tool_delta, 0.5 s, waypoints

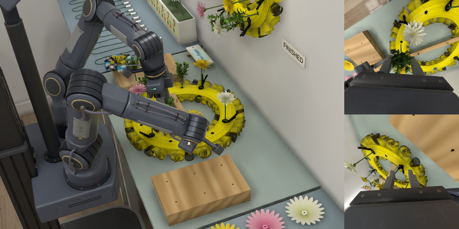R -34 1033 1207, -3 74 67, -57 54 -62, 37. L -115 942 1274, 13 99 -2, 17 -1 99, 49. Base. Camera 1136, -6 61 79, 99 10 0

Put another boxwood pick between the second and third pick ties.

L504503526500500500495
